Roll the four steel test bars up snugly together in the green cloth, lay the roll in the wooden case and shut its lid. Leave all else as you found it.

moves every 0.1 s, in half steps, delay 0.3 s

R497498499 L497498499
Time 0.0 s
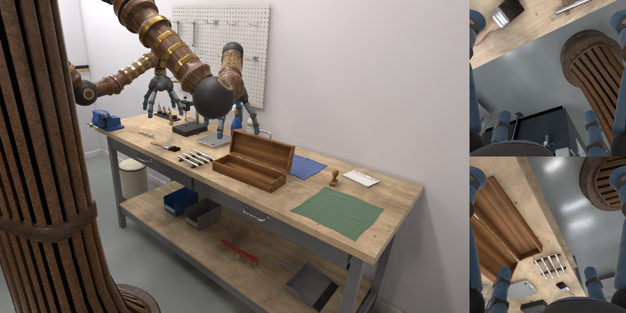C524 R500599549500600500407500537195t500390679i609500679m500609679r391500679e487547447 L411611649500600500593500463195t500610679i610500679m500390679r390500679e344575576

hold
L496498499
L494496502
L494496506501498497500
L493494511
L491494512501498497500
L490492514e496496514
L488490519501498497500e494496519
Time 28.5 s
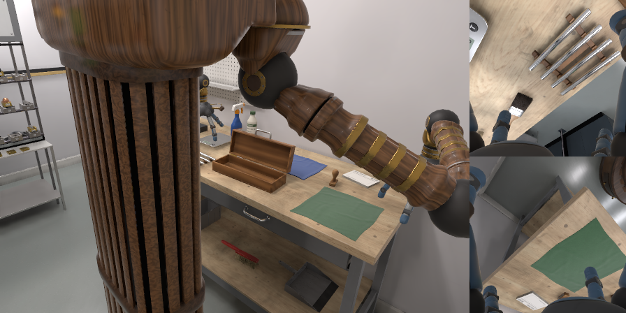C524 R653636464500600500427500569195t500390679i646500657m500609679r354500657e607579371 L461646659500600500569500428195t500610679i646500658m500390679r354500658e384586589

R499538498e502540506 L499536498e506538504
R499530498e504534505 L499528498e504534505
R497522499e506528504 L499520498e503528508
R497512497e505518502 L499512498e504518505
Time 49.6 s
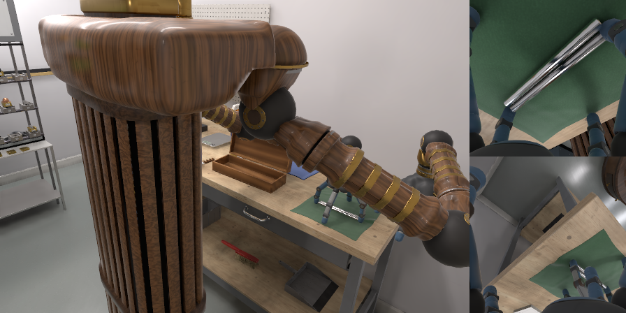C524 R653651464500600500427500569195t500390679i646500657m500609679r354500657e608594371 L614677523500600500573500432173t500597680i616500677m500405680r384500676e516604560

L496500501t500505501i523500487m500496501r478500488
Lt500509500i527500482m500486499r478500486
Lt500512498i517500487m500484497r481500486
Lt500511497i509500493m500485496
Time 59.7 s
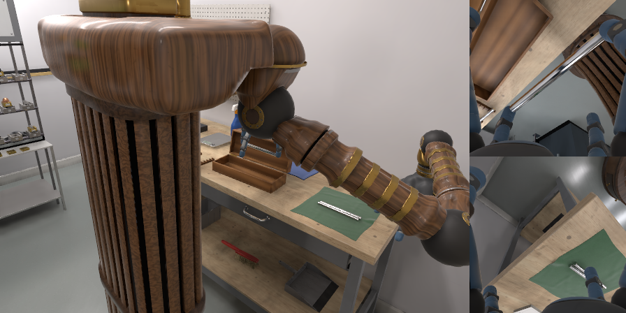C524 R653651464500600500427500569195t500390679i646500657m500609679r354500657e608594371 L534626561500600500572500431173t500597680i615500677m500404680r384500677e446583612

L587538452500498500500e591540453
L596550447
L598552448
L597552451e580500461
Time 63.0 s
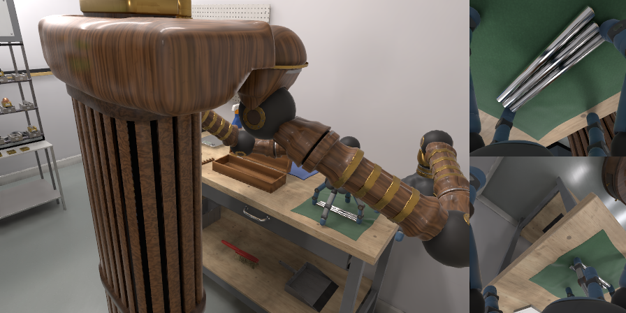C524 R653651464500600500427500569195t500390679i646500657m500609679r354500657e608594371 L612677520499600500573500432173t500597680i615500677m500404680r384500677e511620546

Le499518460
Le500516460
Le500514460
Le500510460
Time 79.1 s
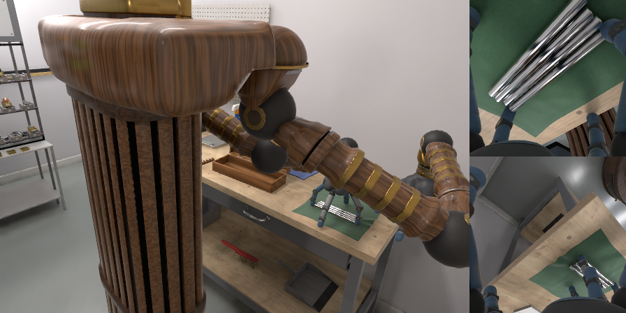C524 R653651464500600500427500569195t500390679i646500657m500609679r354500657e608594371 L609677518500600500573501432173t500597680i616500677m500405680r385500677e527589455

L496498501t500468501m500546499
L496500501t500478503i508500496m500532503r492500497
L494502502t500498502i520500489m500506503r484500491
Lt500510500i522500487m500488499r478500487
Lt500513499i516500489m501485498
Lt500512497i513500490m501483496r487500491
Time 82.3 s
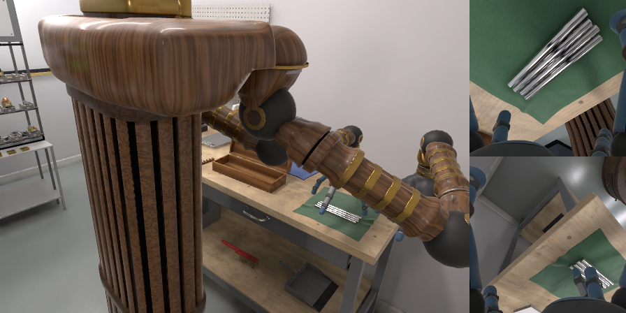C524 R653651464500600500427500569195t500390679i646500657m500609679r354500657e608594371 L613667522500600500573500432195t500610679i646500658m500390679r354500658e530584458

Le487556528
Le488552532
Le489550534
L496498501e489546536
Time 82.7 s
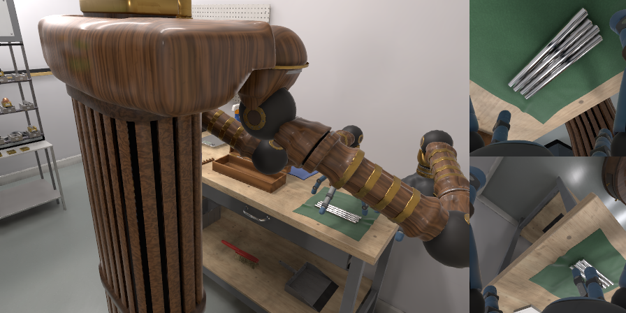C524 R653651464500600500427500569195t500390679i646500657m500609679r354500657e608594371 L613667522500600501574501432195t500610679i646500658m500390679r354500658e528592460

L496498501497500499500e491544539
Le491540541
Le491536541
Le492534543
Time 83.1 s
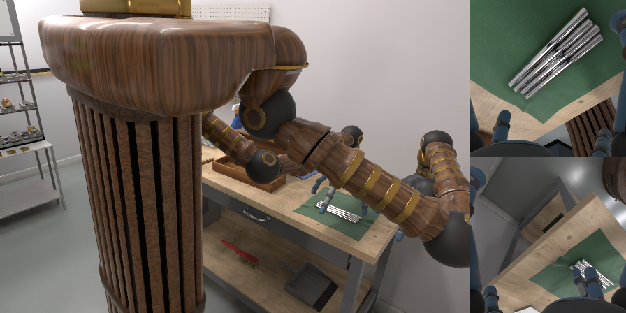C524 R653651464500600500427500569195t500390679i646500657m500609679r354500657e608594371 L613667522500600501573501432195t500610679i646500658m500390679r354500658e524604466

Le492532543
Le494528542
Le495524544
Le495522546
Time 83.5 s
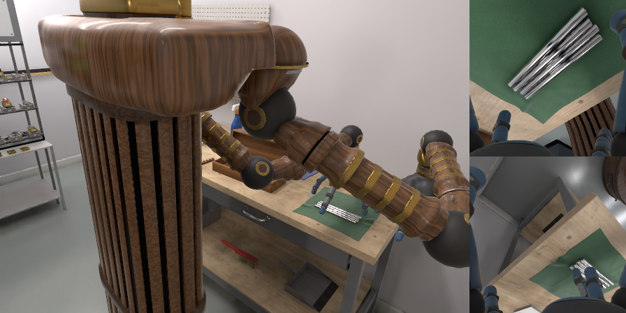C524 R653651464500600500427500569195t500390679i646500657m500609679r354500657e608594371 L613667522500600501573501432195t500610679i646500658m500390679r354500658e521613474

Le495520546
Le496518544
Le496514544
Le496512544
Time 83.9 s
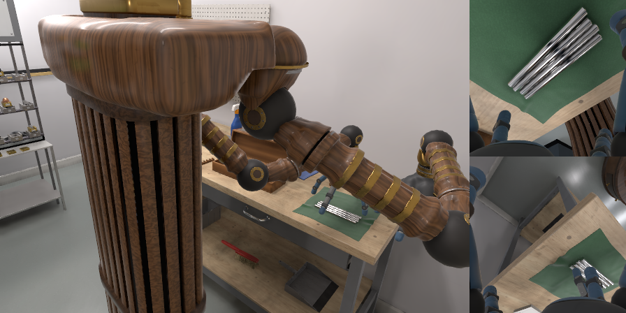C524 R653651464500600500427500569195t500390679i646500657m500609679r354500657e608594371 L613667522500600501573501432195t500610679i646500658m500390679r354500658e518619483

Le498510543
Le498510543
Le499508545
Le500504542
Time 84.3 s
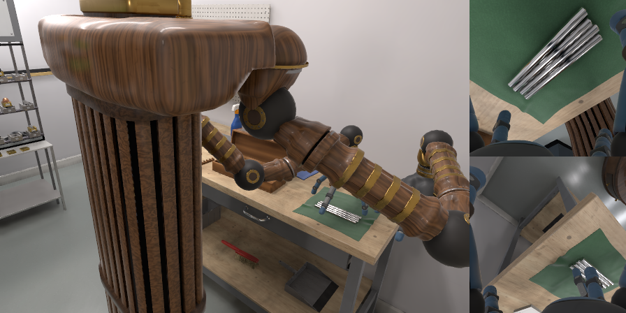C524 R653651464500600500427500569195t500390679i646500657m500609679r354500657e608594371 L613667522500600501573501432195t500610679i646500658m500390679r354500658e516624492

Le500502542
Le500502542
hold
hold
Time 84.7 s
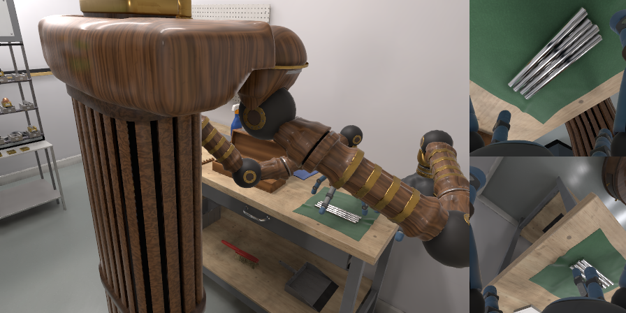C524 R653651464500600500427500569195t500390679i646500657m500609679r354500657e608594371 L613667522500600501573501432195t500610679i646500658m500390679r354500658e514627501

L497498499
hold
hold
hold
L498496501
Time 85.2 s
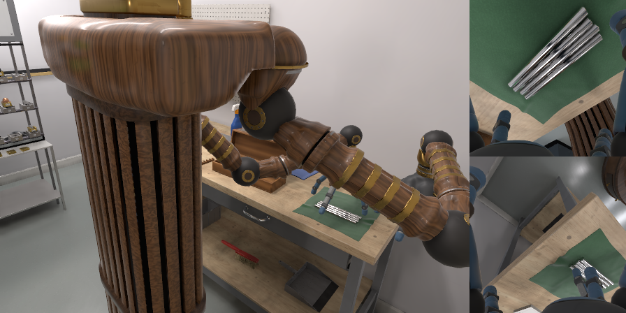C524 R653651464500600500427500569195t500390679i646500657m500609679r354500657e608594371 L612667522500600500573500432195t500610679i646500658m500390679r354500658e514628506

L500494500e508492510
L504490499501500497500e507492514
L508486499501500496500e509492518
L510482499499500496500e510490522
L512478498498500494500e511488526
L514478497500502494500e511486530
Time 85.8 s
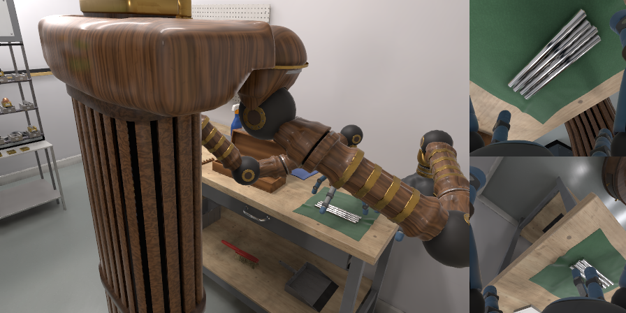C524 R653651464500600500427500569195t500390679i646500657m500609679r354500657e608594371 L613666522501600500573500432195t500610679i646500658m500390679r354500658e514627508

L511480496e511486536
L508482497499500496500e510488539
L506484498e506488542
L501486497e505486543
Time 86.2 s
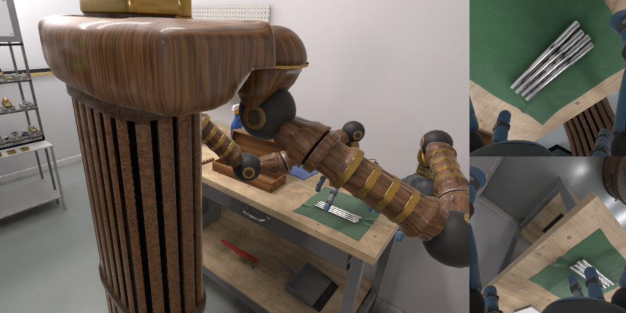C524 R653651464500600500427500569195t500390679i646500657m500609679r354500657e608594371 L617662521504600500573497432195t500610679i646500658m500390679r354500658e515626513

Le503486544
L492500501e501488544
L488504502498500501500e498490543
L486508503499500503500e500488540
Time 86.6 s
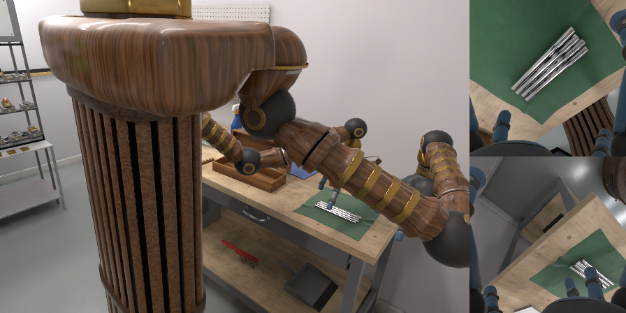C524 R653651464500600500427500569195t500390679i646500657m500609679r354500657e608594371 L619659520506600501573496432195t500610679i646500658m500390679r354500658e516624524

L484510503498500505500e501486538
L482512504498500505500e499488534
L480512505499500504500e499492528
L482512504499500504500e499492522
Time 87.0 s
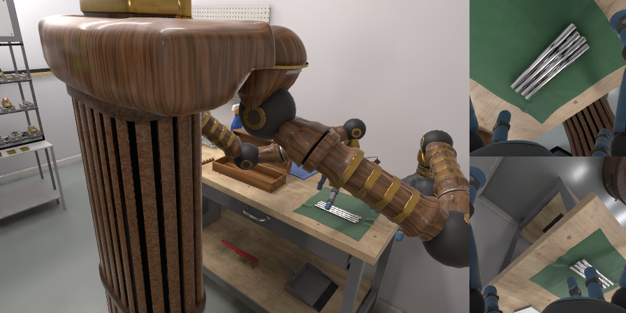C524 R653651464500600500427500569195t500390679i646500657m500609679r354500657e608594371 L617660521505600501573497432195t500610679i646500658m500390679r354500658e515623531

L486508503e502492516
L490504501499498503500e501492510
L492502501
hold
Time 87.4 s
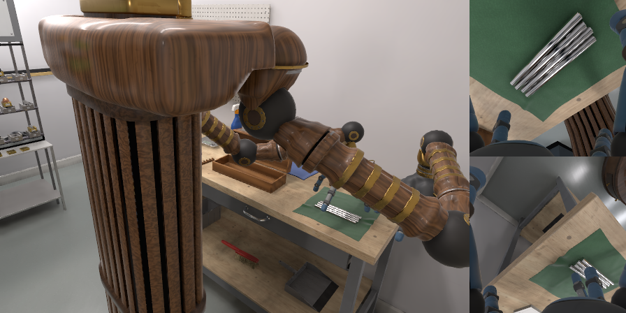C524 R653651464500600500427500569195t500390679i646500657m500609679r354500657e608594371 L614663521501600501573500432195t500610679i646500658m500390679r354500658e513622538

hold
hold
R481502507t500506500m500495500 L490496501500532500500t500494500m500506500
R467508514t500511500m500489500 L481496500500564500500t500488500m500512500
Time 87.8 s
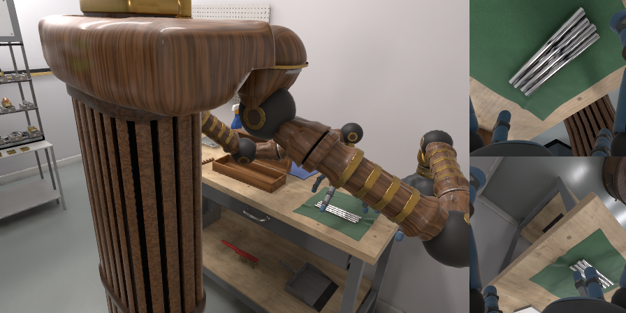C524 R653651464500600500427500569195t500390679i646500657m500609679r354500657e608594371 L613664522500600500574500432195t500610679i646500658m500390679r354500658e513622539

R466510516t500512500m500489500 L477496502500572500500t500488500
R469508515t500509500m500489500 L477496502498572501500t500491500m500510499e494494530
R469508513t500506500m500489500 L477496502498572501500t500494500m500510499e494492532
R467508516t500505500m500489500e507490502 L477496502498570501500t500495500m500511500e493492528
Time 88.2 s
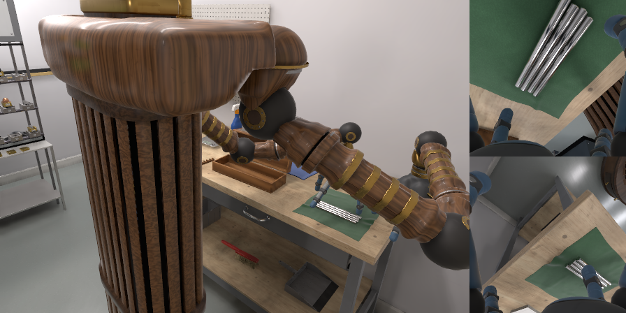C524 R649652466500600500427500569182t500399679i646500657m500601679r354500657e607596371 L610664522500600500549500413182t500600679i646500658m500399680r354500658e512622541

R467508516t500505500m500489500e515472499 L477496500500570500500t500495500m500512500e492492524
R467508514t500507500m500489500e510484503 L474496499500572500500t500493500m500512500e492492524
R467508514t500507500m500489500 L471498497499572503500t500493500m500512500e490494525
R467510514t500508500m500489500 L470500498499570503500t500492500m500512500e490496525
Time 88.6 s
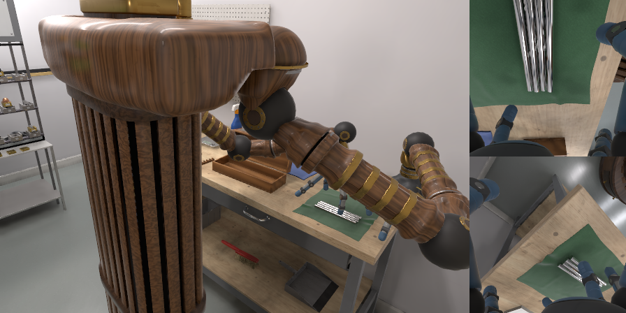C524 R643654469500600500427500569160t500408679i646500657m500587679r354500657e607597372 L606663522500600500495500400160t500592679i646500658m500412679r354500658e509622548

R467510514t500508500m500489500 L467498497500570500500t500492500m500512500e490482544
R467508516500498500500t500508500m500489500 L466498495500572500500t500492500m500512500e494452572
R467508516t500508500m500488500 L467498497498572501500t500492500m500512500e499436581
R467510516t500508500m500488500 L466500499499570503500t500492500m500512500e495454559
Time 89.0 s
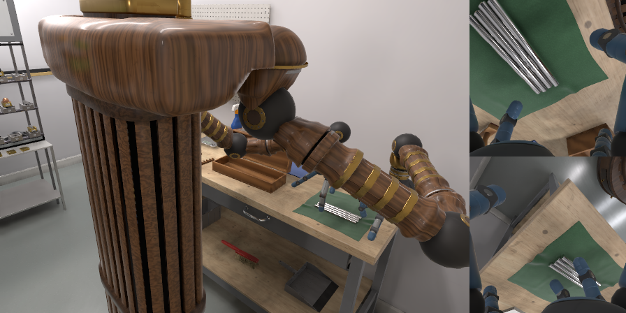C524 R636657472500600500427500569137t500418679i646500657m500574679r354500657e608596372 L600663521500600500443500418136t500582679i646500658m500427679r354500658e505621553

R467510514t500508500m500488500 L464502500499570503500t500491500m500512500e492476537
R469510513t500511500m500487500 L464502496499572503500t500489500m500512500e487486528
R469512513t500512500m500487500 L463504498498572501500t500488500m500512500e487486528
R469512515t500512500m500487500 L462506501498570501500t500488500m500512500e485486529
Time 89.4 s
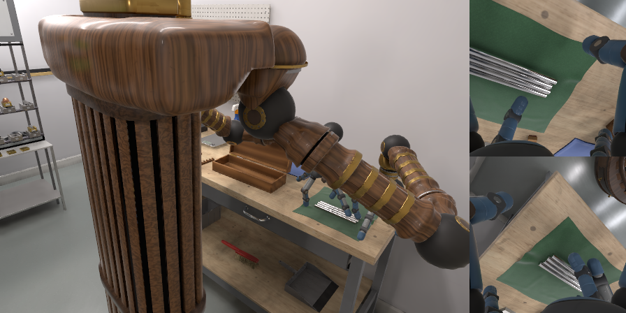C524 R629659476500600500427500568112t500428679i646500657m500560679r354500657e607598374 L593664520500600501408501461111t500572679i646500658m500441679r354500658e503612568

R469514515t500513500m500487500 L460506501499570503500t500488500m500512500e484486527
R471516514t500513500m500487500 L460506501499570503500t500488500m500512500e486484526
R473514514t500513499m500486499 L461510499498568501500t500488500m500513500e484484527
R475514513t500513499m500486499 L462510501500562500500t500487500m500513500
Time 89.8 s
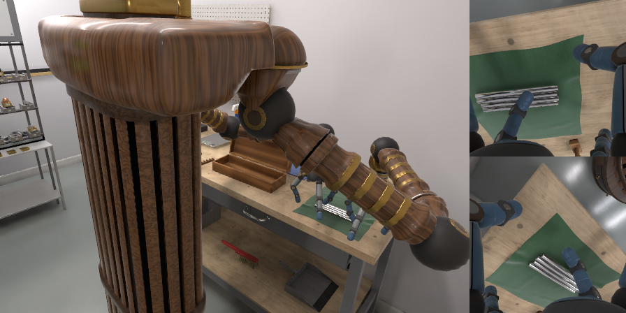C524 R623663479500600500427500568082t500443679i646500657m500544679r354500657e606601376 L585665520501600501401500516081t500557679i646500658m500456679r354500658e498609576

R477512512t500513500m500494500 L469508502501546502500t500487500m500506500
R481510511t500511500m500495500 L479506501501528502500t500487500m500506500
R484508508t500512500m500497500 L489502500500512500500t500487500
R487508507t500502499i500500501m500494498r500500501 Lt500497498m500508497
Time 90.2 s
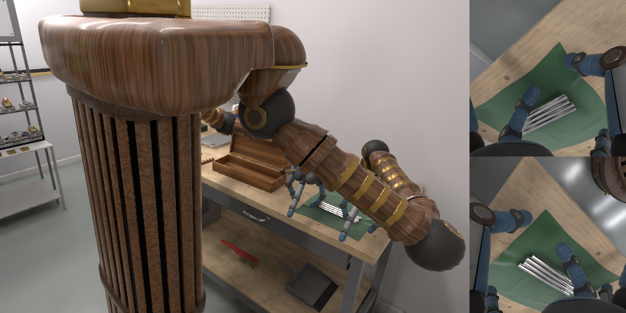C524 R618666482500600500427500568049t500460679i646500657m500528679r354500657e606604378 L577668520501600501421500561050t500541679i646500658m500471679r354500658e494606582

R489504506t500510495i496500503m500481491r504500503 Lt500489494i497500503m500519490r503500502
R492502503t500504500i500500501m500501500r500500501 Lt500498500i500500499m500501500r500500499
Rt500505499i499500501m500495498r501500501 Lt500493498i498500501m500506497r501500500
R496498499t500510495i495500504m500488493r505500504 Lt500490495i495500504m500512493r501500501
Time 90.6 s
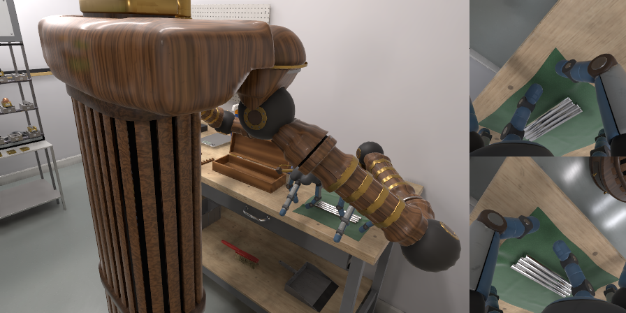C524 R615669484500600500427500568033t500471678i646500657m500523678r354500657e605606380 L575668520500600501427500568031t500529678i646500658m500478678r355500658e493606583

Rt500499502i501500499m500506503r499500499 Lt500502502i502500498m500493503r494500495
Rt500500501i500500501m500501501r500500501 Lt500504502i502500499m500494503
Rt500494504i504500497m500513506r496500497 Lt500507505i504500497m500486507r495500496
Lt500502502r498500498
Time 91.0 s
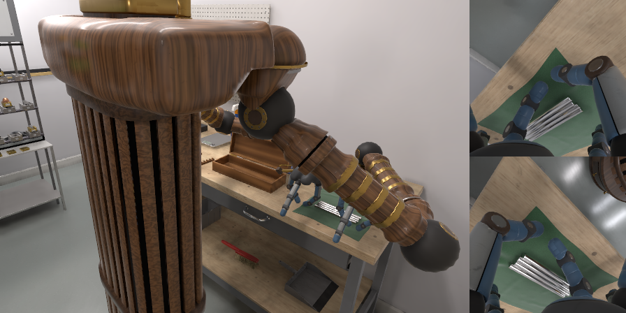C524 R614669484500600500427500568010t500481674i642500661m500511672r358500661e605607380 L575668520500600501427500568008t500517673i642500661m500490671r361500664e493606583

R496498501i501500499
R497498503
Lr499500499
Ri502500498
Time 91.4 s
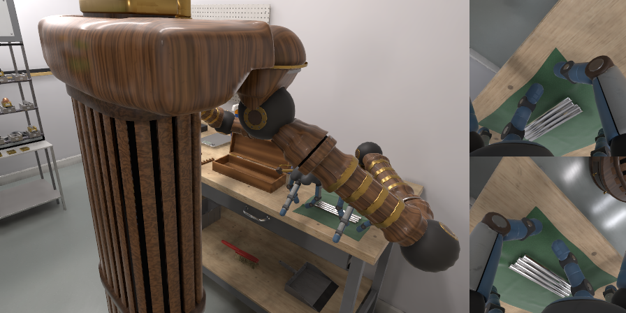C524 R614669484500600500427500568029t500475678i645500658m500524678r354500658e605607380 L575668520500600501427500568029t500525679i646500658m500476679r355500658e493606583

Ri502500498
hold
R498508501 L500508500
R503524503i503500497 L507526502
R506532504 L511534502
R506530504 L509530501
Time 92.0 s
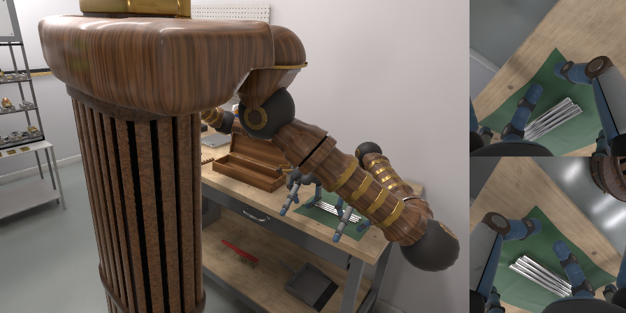C524 R614669484500600500427500568030t500475679i644500659m500524678r354500658e605607381 L575668520500600501427500568030t500525679i646500658m500476679r354500657e493606583

R503524503 L503524501
R498516501 L500518500
R496510499 L498510501
R496506499 L496506501
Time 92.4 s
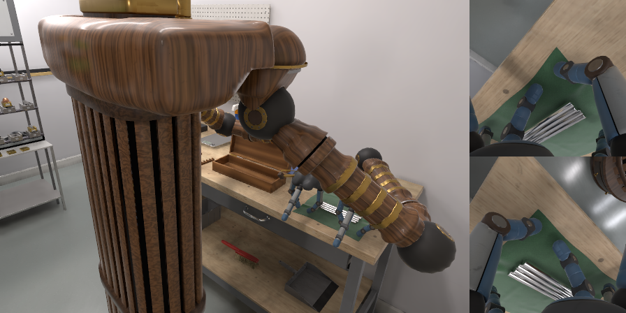C524 R616675485500600500427500568030t500475679i644500660m500524678r354500658e604609381 L578675520500600501427499568030t500525679i646500658m500476679r354500657e493608581

L496506501
R498506501
Rt500499501m501502501
hold
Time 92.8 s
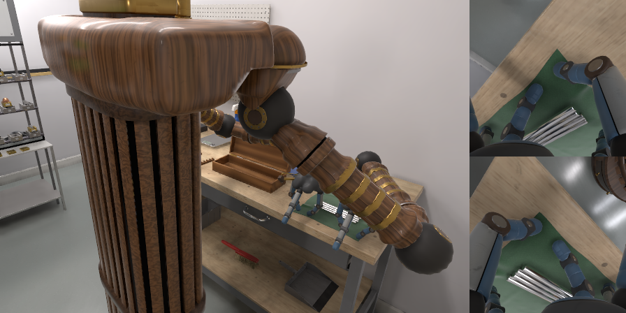C524 R616678485500600500427500568028t500476678i644500660m500524678r354500658e603609382 L578677520500600501427500568029t500524679i646500658m500476679r354500657e493609580

Rm501502502 Lm500499501
Rt500503501i502500498m500497501 Lt500496500m500504500
hold
Rt500504500m500496500 Lt500496500m500504500
Rt500504500m500501500 Lt500496500m500499500
Rt500504500 Lt500496500
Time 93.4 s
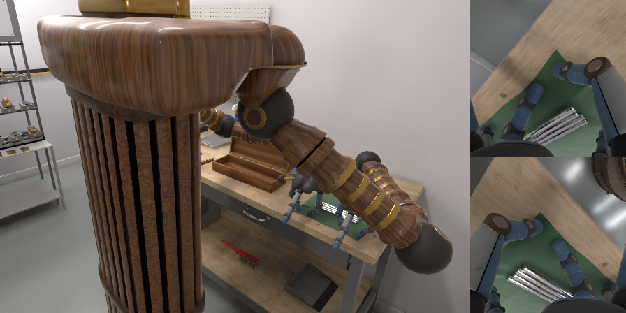C524 R616677485500600500427500568025t500478679i643500660m500523678r354500658e604610382 L578677520500600500427500568025t500522678i646500658m500477678r354500657e493609580

Rt500503501 Lt500496500
Rt500503501 Lt500497501
Rt500503501m500502501 Lt500497501m500499501
Rt500503501 Lt500497501
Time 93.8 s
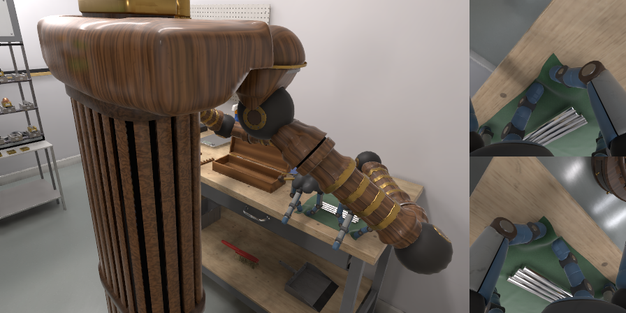C524 R616678485500600500427500568018t500484678i643500661m500522678r354500658e603610382 L578678520501600500427500568019t500516678i646500658m500478678r354500657e493609580

Rt500503501 Lt500496501
Rt500504501 Lt500496500
Rt500504501 Lt500496500
Rt500504501 Lt500496500
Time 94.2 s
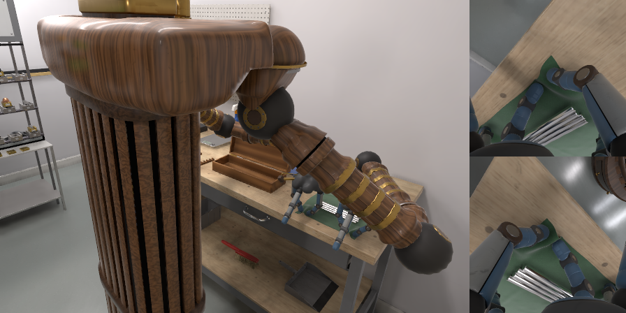C524 R616678485500600500427500568013t500490678i643500661m500523678r354500658e603610382 L578677520500600501427500568014t500511679i646500658m500477678r354500657e493609581

Rt500504502 Lt500496501
Rt500510495i502500498m500486493r502500501 Lt500496501
Rt500518485i498500501m500470482r505500504 Lt500491495i498500502m500515493r503500503
Rt500524478i494500504m500461472r508500506 Lt500481485i495500504m500531481r507500506
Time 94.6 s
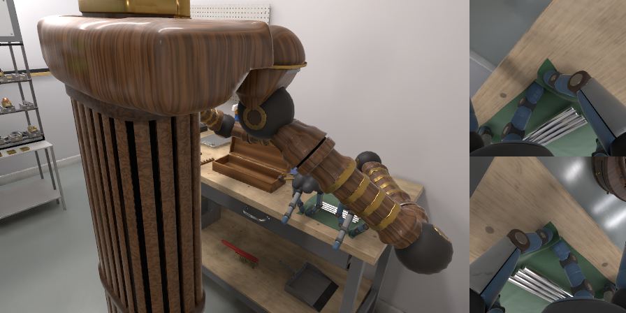C524 R616678485500600500427500568006t500497679i643500661m500523678r354500658e604610382 L578677520500600500427500568008t500505678i646500658m500477678r354500657e493609580

Rt500523480i493500505m500463474r508500506 Lt500475478i491500507m500540471r507500506
Ri495500503r508500506 Lt500476480i492500506r508500506
R498496501i498500501r508500505 L497496503i492500506m500537474r508500506
R499480504i501500499r508500505 L498480507i492500506r508500506
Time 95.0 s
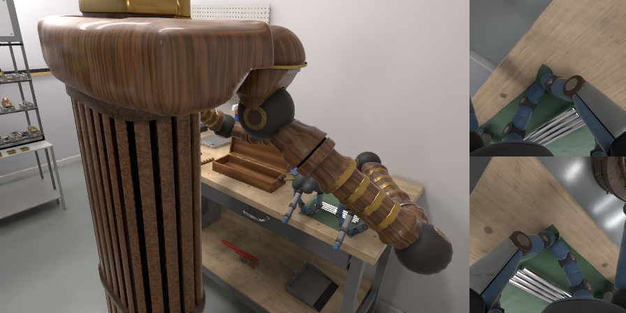C524 R616678485500600500427500568000t500501676i634500667m500518676r361500663e603610382 L579678520501600500427500568000t500500677i642500661m500481677r358500661e493609580

R504466511i503500498r508500505 L504466511i492500505r508500505e512476509
R509458520r508500505 L512458517i492500505r508500505
R518456527r508500505 L521458522i492500505r508500505
R524460532r509500504 L526462531i491500505r508500505
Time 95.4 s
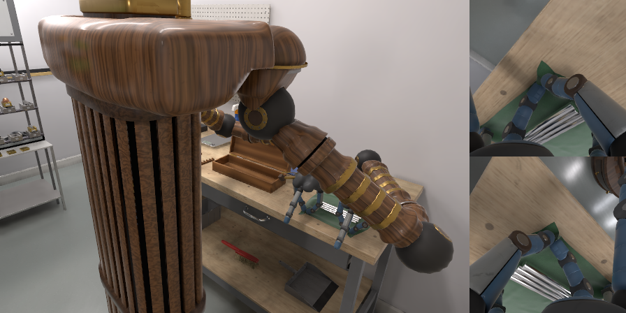C524 R616676486500600500427500568000t500500676i625500674m500518676r370500669e604609382 L579675521500600500427500568000t500500676i632500669m500481676r368500668e493608581

R530466538r508500504 L532468537r506500503
R536476540i503500498 L534476537r503500501
R536486540 L535486539i496500501r502500500
R533500539 L533500539i497500501r503500501
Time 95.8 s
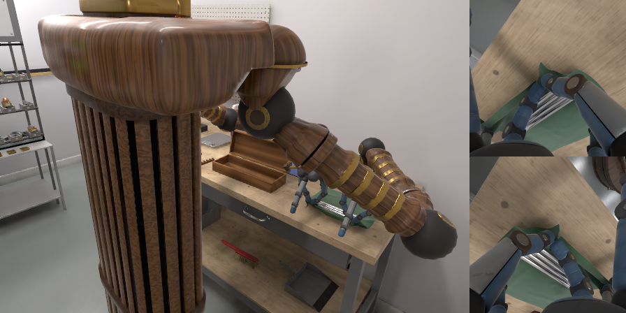C524 R621667493500600500427500568000t500500676i626500673m500518676r381500675e609605388 L585667527500600500427500568000t500500676i622500675m500482676r377500674e496602583

R530512536 L530512538i497500501r505500502e514488497
R527522533 L526524531e513492495
R522530526 L521528524r502500501
R517532517e502502525 L516530520
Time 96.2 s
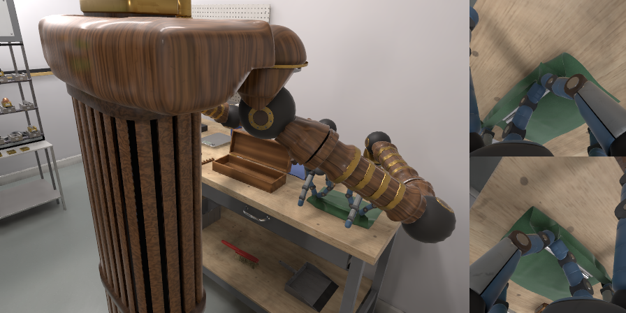C524 R629666502499600500427500568000t500500676i626500673m500518676r384500677e613602398 L593665536499600500427499568000t500500676i617500676m500482676r382500676e499599583

R511526513 L510526516
R507518508 L506518511
R502510506 L502510506
hold
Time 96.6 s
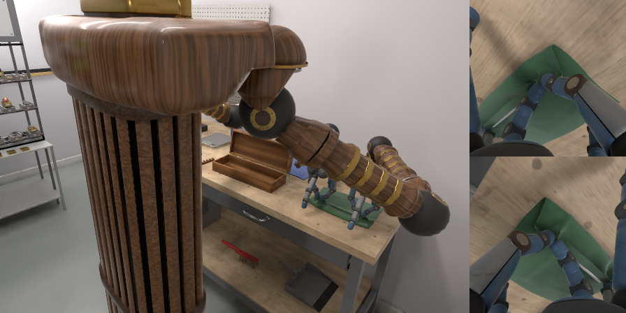C524 R634672507499600499427500568000t500500676i626500673m500517676r384500677e614602404 L598672541499600500427499568000t500500676i616500677m500482676r384500677e501598582

R498500501
hold
hold
hold
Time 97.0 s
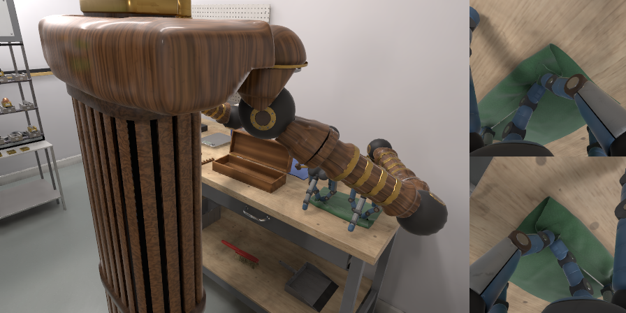C524 R635674508500600500427500568000t500500676i626500673m500517676r384500677e614603406 L599674542500600500427500568000t500500676i616500677m500482676r384500677e502599581

hold
hold
hold
hold
hold
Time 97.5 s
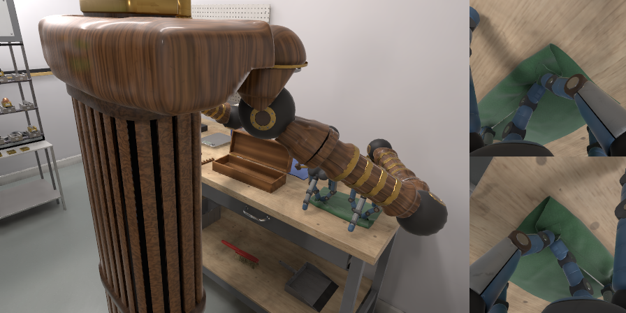C524 R635674508500600500427500568000t500500676i626500673m500518676r384500677e614603406 L599674542500600500427500568000t500500676i616500677m500482676r384500677e502599581

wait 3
R498498501t500520484i505500496m500468478r497500499 L496500501t500480484i503500499m500533477r497500499
R499496503t500503494m500482490r486500492 L496498501t500497493i514500493m500519489r486500492
Rt500481503i513500490m501500500r476500485 L499496503t500516501i522500487m500501499r476500485
R500494500t500479503i522500483m500508503r479500486 Lt500519503i521500487m500493503r479500486
